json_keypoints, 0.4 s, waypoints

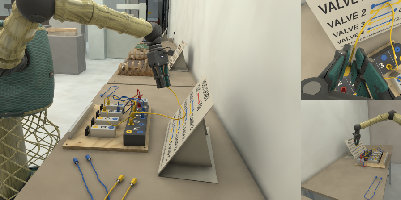R 820 -315 211, 24 -25 -94, -74 -68 -1, 13. Base. Camera 748 -1374 501, 1 94 -33, 100 -1 3
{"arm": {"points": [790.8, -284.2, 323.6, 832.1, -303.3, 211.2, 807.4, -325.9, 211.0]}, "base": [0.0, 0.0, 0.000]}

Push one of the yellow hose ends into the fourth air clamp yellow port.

{"arm": {"points": [743.8, -406.6, 311.1, 802.7, -409.3, 205.7, 794.5, -436.0, 205.4]}}
